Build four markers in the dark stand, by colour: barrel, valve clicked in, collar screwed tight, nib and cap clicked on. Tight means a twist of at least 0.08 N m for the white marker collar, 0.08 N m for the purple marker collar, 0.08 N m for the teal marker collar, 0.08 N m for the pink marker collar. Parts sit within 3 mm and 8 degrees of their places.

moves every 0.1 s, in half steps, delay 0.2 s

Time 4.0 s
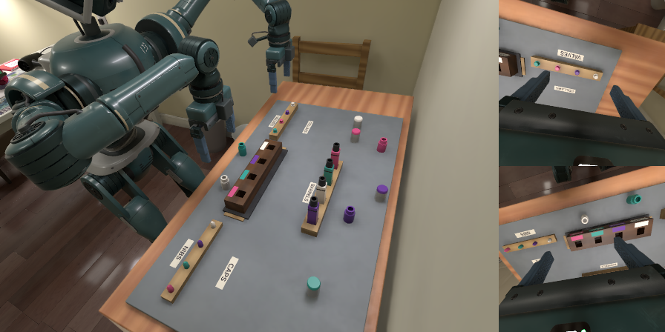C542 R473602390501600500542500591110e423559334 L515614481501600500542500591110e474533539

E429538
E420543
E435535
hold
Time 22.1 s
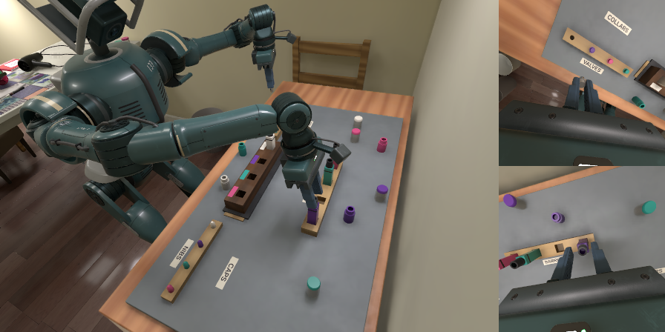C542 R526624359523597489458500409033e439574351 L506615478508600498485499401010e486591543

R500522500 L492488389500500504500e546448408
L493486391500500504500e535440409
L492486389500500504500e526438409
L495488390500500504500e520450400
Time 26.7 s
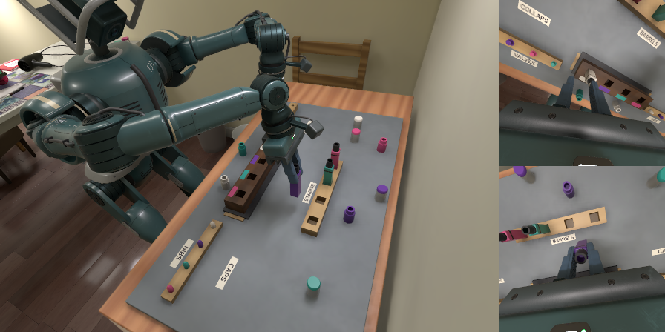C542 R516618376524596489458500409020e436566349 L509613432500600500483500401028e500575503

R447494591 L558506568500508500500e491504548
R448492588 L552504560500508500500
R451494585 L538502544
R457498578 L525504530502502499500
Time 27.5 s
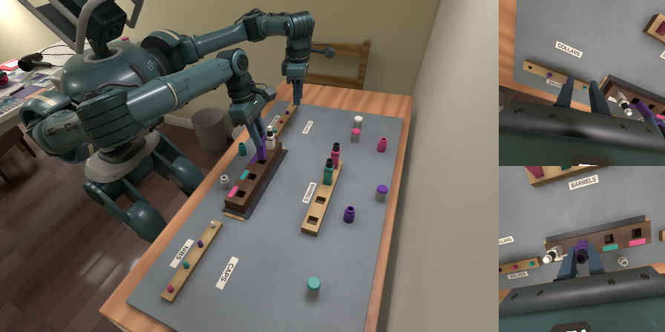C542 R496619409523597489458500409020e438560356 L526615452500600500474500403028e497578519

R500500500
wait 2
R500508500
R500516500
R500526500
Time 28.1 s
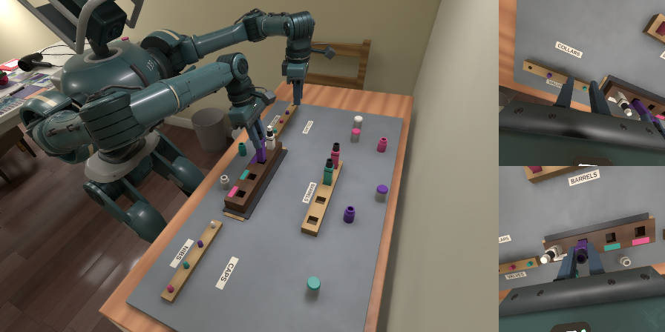C542 R496620409523597489458500409020e438560356 L526615452500600501474501403028e497578518

R500530500e503506501
R500532500
R500530500500500500513
R500520500
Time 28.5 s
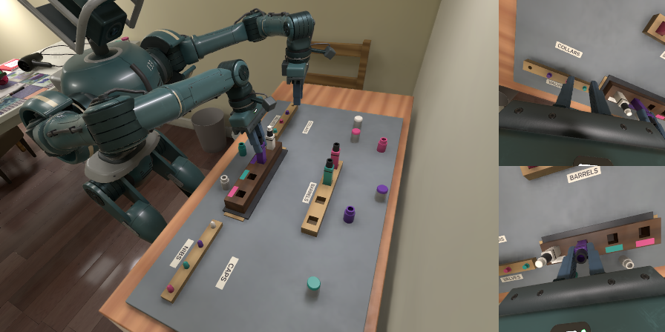C542 R496625409523597489458500409020e439562356 L526615452500600501474501403028e497578518

hold
hold
R500496500
R500482500
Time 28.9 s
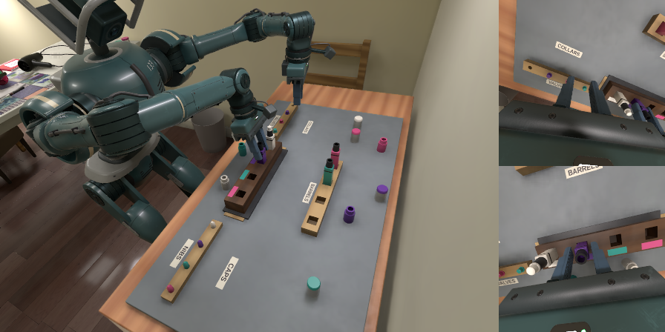C542 R497629409523597489458500409033e439563356 L526614452500600501474501403028e497578518

R502464499
R504442498
R511434495499500498505 L498502501
R540452481497500493500 L487512500500504500500
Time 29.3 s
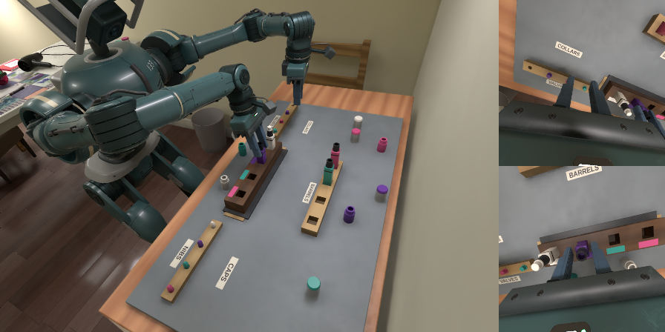C542 R497623409523597489458500409033e438560357 L526615452500600501474501403028e497578518

R573478466495500489500 L475526498500508500500
R592496457493500485500 L457546498500512500500
R600500454492500484500 L443562496500514500500
R602504453492500484500 L435568497500516500500
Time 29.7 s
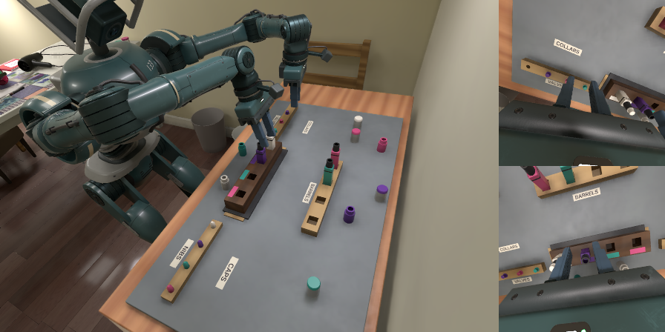C542 R507615404528595487458500409038e439560359 L523618451501600501471501404028e497580521

R600504454492500484500 L440564495499516503500e495520518
R596504455492500484500 L454552497499512503500
R587502460493500485500 L472536497500508500500
R565506470495498489500 L488518499
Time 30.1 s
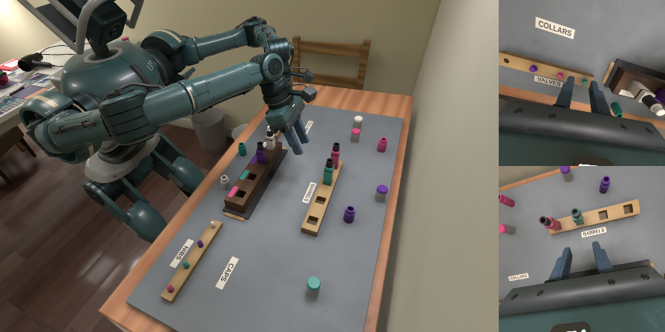C542 R526615396537591482458500409038e443564364 L511631451500600500461501408028e496584524

R543508482496498491500
R521506493497500495500
hold
hold
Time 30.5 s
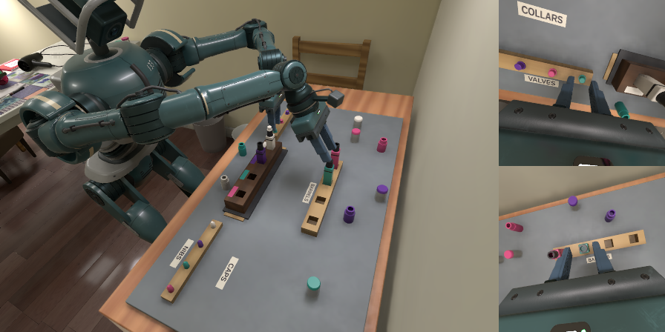C542 R540616389545587479458500409038e447569370 L507635450501600500458501409028e496586524

R500500500
R500502500500500500495 L500502500500500500495
R499510498 L500510500
R499520498 L498520501
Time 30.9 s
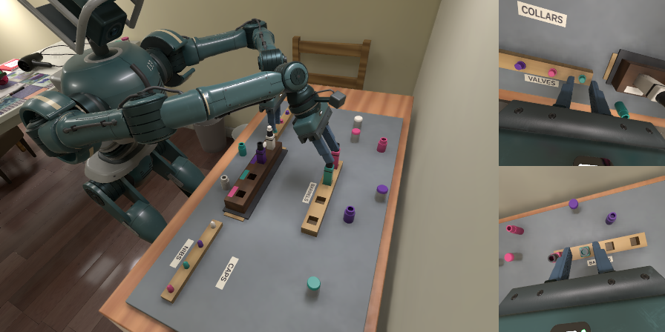C542 R541616389545587479458500409033e447569370 L508635450501600500458501409023e496586524

R499530498 L498524501
R500536500 L500522500500500500477
R500538500
R498538501
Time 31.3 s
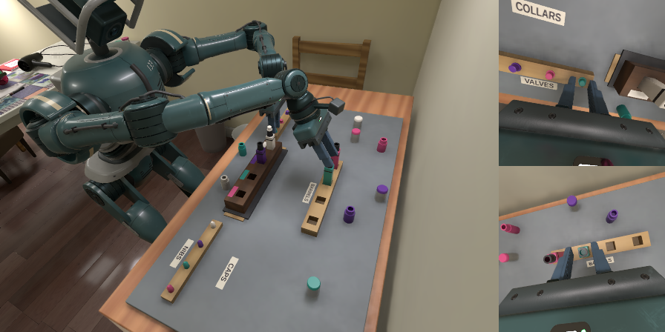C542 R541622389545587479458500409033e447572370 L507640450500600501458501409015e496588525

R498534501
R500528500
R500516500
hold
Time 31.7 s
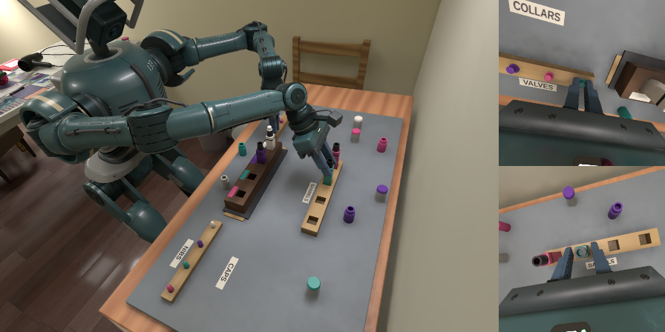C542 R540629389545587479458500409033e448575369 L507640450500600501458501409010e496588524

hold
R500500500500500500477
hold
hold
hold
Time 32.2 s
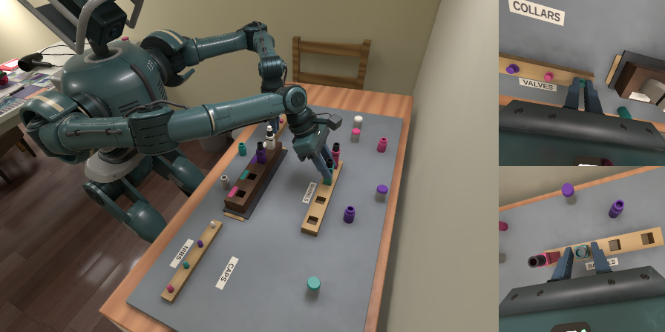C542 R540630389545587479458500409028e448575369 L507640450501600500458501409010e496588524

hold
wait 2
L500490500
L500476500
L500464500
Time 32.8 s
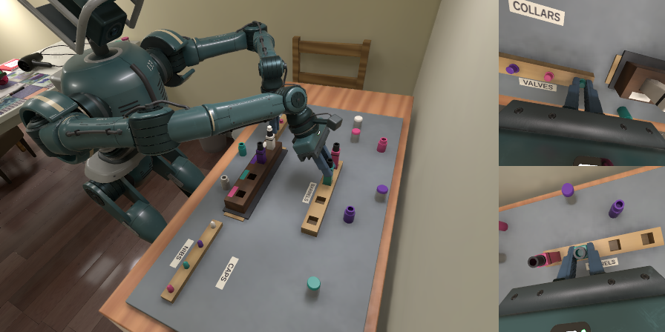C542 R540630389545587479458500409020e448575369 L507640450500600501458501409010e496588524

R500496500 L500462500
R500482500 L500466500
R497466499 L500472500
R487458500 L500484500
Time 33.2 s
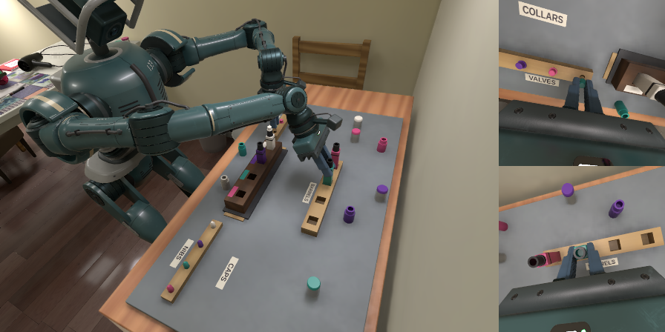C542 R540629389545587479458500409020e448575369 L507633450500600500458501409010e496585524

R469460504
R439470506
R411482508e456448439
R394486510e451450437
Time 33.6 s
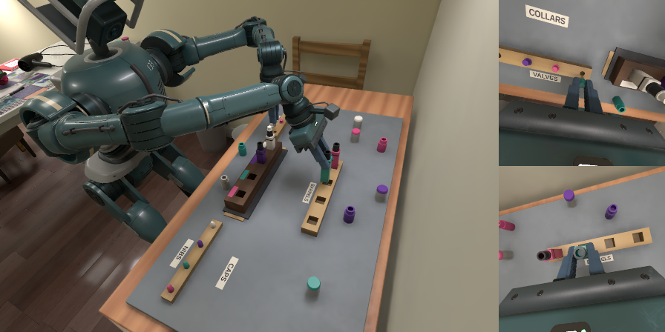C542 R536621389545587479458500409020e444568363 L507630450500600500458501409010e496584524

R389488512e450456444
R389488512e452466449
R391488511e453470456
R395486511e454472464
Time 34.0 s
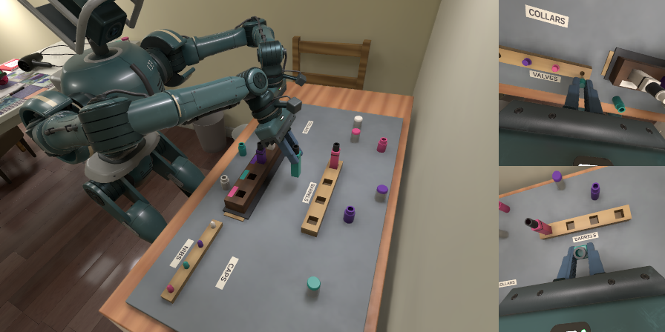C542 R516618391546586479458500409020e436560353 L507630450500600500458501409010e496584524

R403492510e460476470
R435508506e475490481
R466522503e493502490
R487520501
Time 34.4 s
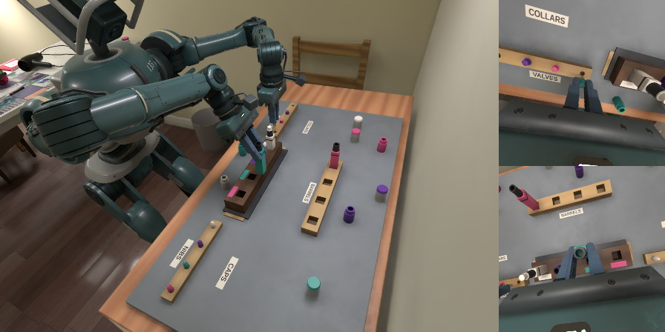C542 R492616394546586479458500409020e426554344 L507630450500600500458501409010e496584524

hold
hold
hold
R500506500
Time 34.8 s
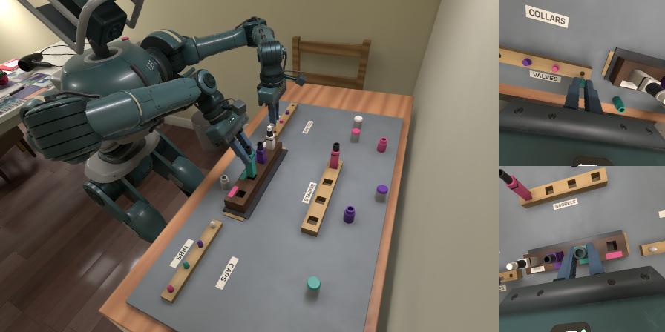C542 R490619394545587479458500409020e426554344 L507630450500600500458501409010e496584524

R500514500
R500518500
R500518500
R501522502
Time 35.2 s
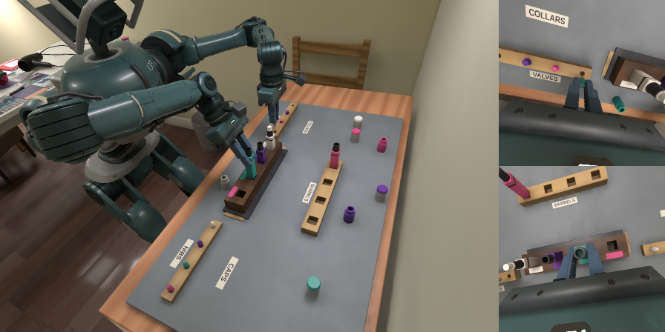C542 R490621394545587479458499409020e426555344 L507630450500600500458501409010e496584524

R501528502
R500530500
R498526501502500499513
R498514501
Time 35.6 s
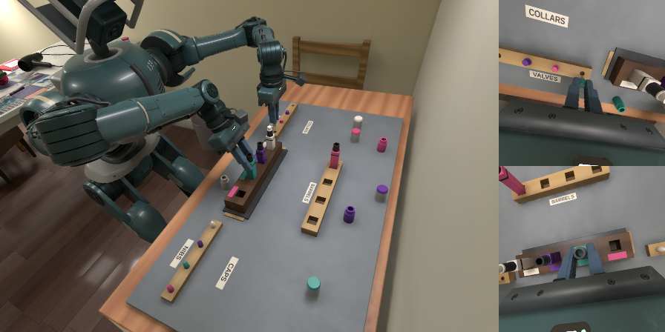C542 R490626394545587479458499409020e428558344 L507630450500600500458501409010e496584524

R500506500500500500500
hold
R500496500 L499498498
R500480500 L497488488
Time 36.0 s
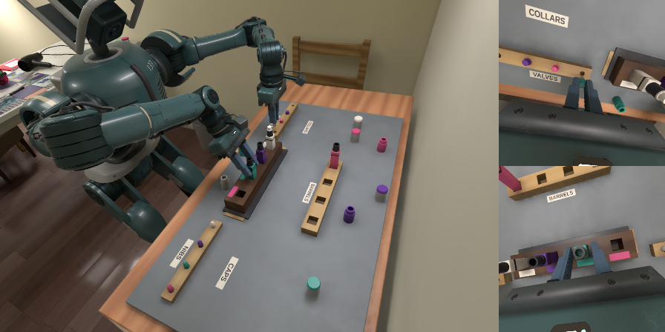C542 R490629394545587479458500409033e428560344 L507630450500600500458501409010e496584524

R500460500 L494472477
R501438497e481468502 L489454461500502500500
R497428493501500502495e474464497 L483438449500504500500e513464448
R479448470506496513500e461484472 L480430439
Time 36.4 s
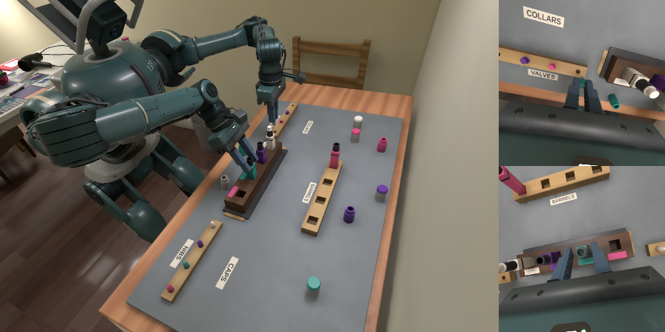C542 R490621394545587479458500409033e426556344 L506624446500600500458500409010e497582519

R459480440511492524500e443508445 L478428433500502500500
R445514424512490530500e437528435 L475444423500504500500
R441538421511488533500e441538439 L474462415500504500500e498454419
R442552423512488534500e447542448 L471482410500504500500e493458415
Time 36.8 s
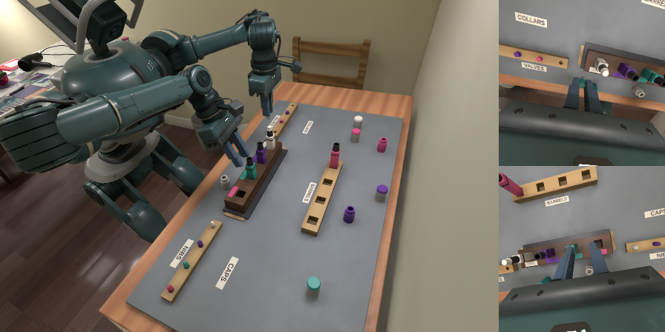C542 R482616383533593486462500407028e415556334 L501610431500600500455501411010e499574504

R442560423512490534500 L469496404500504500500e492476411
R443560425510490531500 L468506402500504500500e488492404
R448556431509490529500 L471508403498504501500e483496406
R461544450507492521500 L470506408497504499500
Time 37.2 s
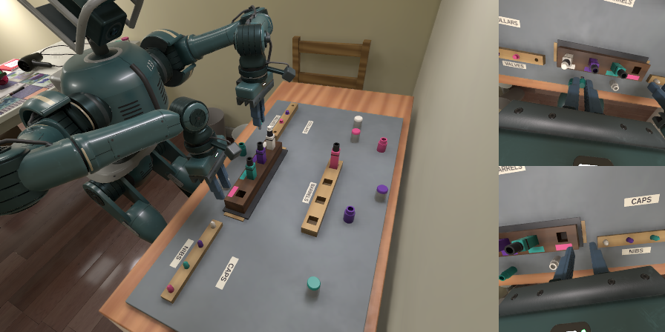C542 R472626369513599495469500405028e407563326 L495608414500600501453501412010e498568490

R477532469504496514500 L475510417497504499500
R489518485501498506500 L484518446
L493526475500502500500
L497518495
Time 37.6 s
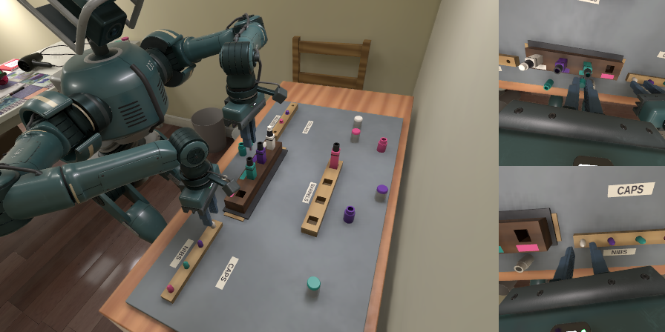C542 R464635359500600500474500403028e400570322 L489611395500600501450501413010e493568469

hold
hold
hold
hold
hold
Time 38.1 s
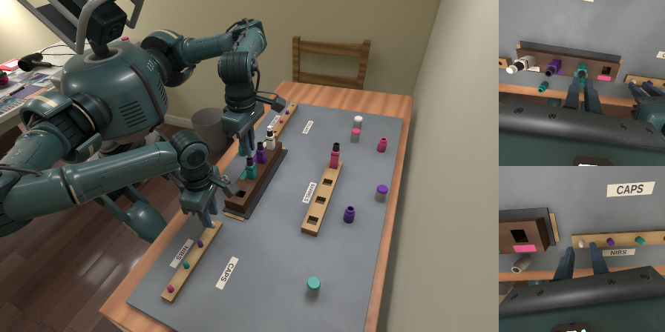C542 R465635359500600500474500403028e401570322 L489613394500600501450501413010e493570468

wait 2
R498488496 L499506503
R494472492 L497512504
R487454482 L496516502
R479442474 L498516501
R476438472 L500518500
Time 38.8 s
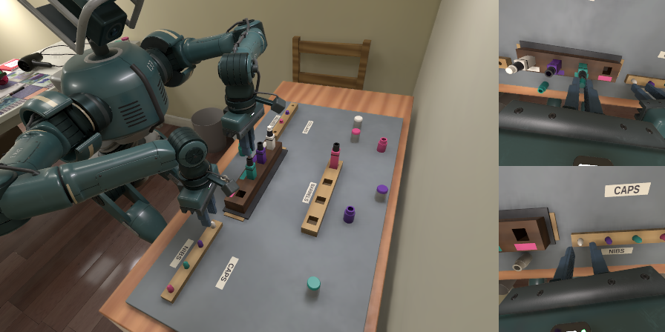C542 R464631358500600500474500403028e398568321 L489615394500600501450501413010e494571468

R477440473 L500520500
R484454479 L500526500
R489470485 L500526500
R494486492 L501532502
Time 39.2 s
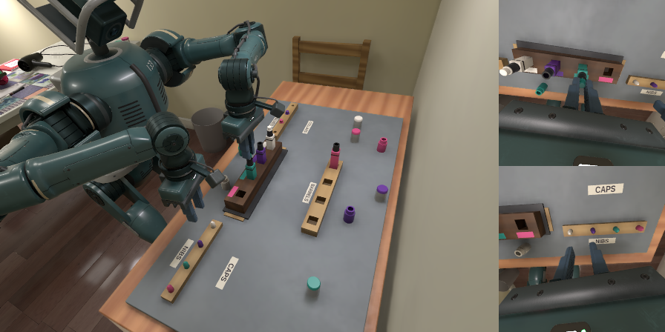C542 R459618353500600500474500403028e391566320 L489618394500600500450500413010e494572469

L501536502
L500530500
hold
hold
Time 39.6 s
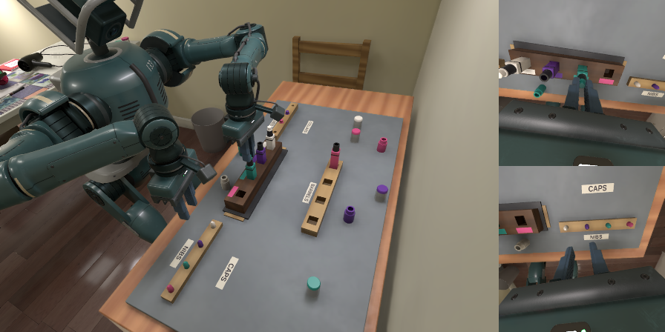C542 R457615351500600500474500403028e389565320 L489619394501600499450500413011e495573469

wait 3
R505502497
hold
hold
L501530502
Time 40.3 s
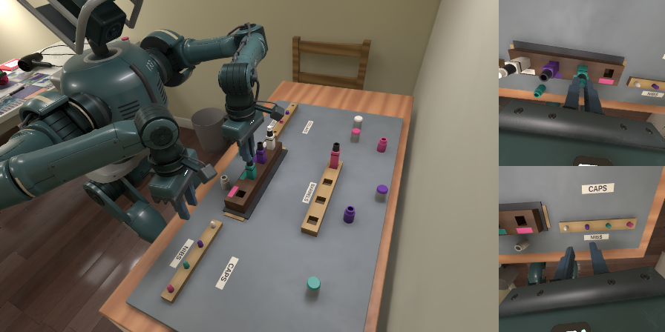C542 R458616351500600500474500403028e390566320 L489619394501600500450500413010e494573469

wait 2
L501518502e500500500
R504504500 L501508502503500501513
R507512506
R510524511 L500506500
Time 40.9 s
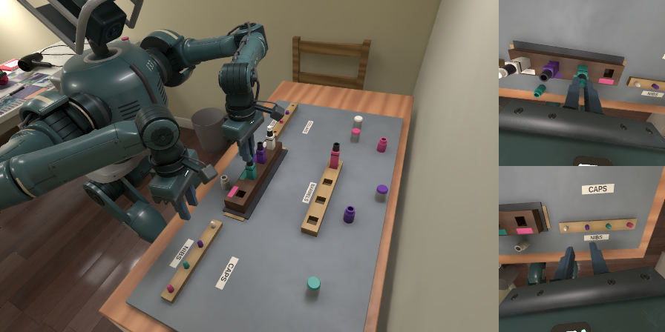C542 R458616351500600500474500403028e390566320 L489619394501600500450500413013e494572469

R516542519e522500505 L500506500
R523558525 L499504498
R524564528 L500492500
R523562525 L502476499500500500515
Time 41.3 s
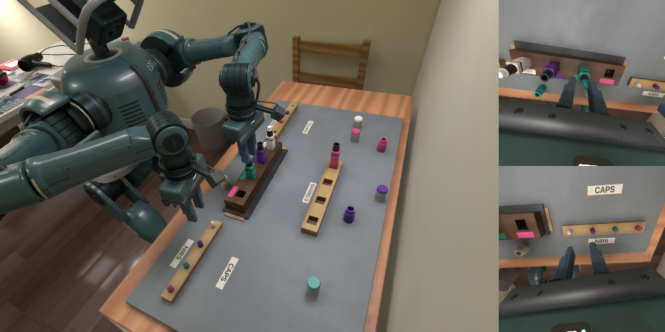C542 R461624355500600500474500403028e395566321 L489619394500600500450500413023e494572469

R516548519 L514468502499498498500
R510532511 L533472505498498496500
R503516505 L564486510497496493500
L586498513496494491500
